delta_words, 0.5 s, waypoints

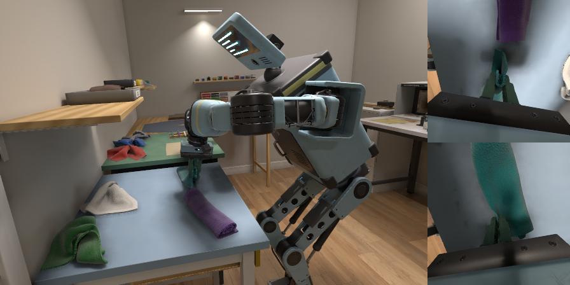R -109 380 1017, -9 97 -24, -97 -14 -19, 6. L -91 338 858, -18 98 8, -97 -16 -19, 16. Base. Camera 1162, -1 25 97, 100 5 0

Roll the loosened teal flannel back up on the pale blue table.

R left 18 up 33 near 4 tipaway 2 tipright 8 close 6 L left 9 up 2 near 2 tipaway 2 tipright 11 close 2 B500500500
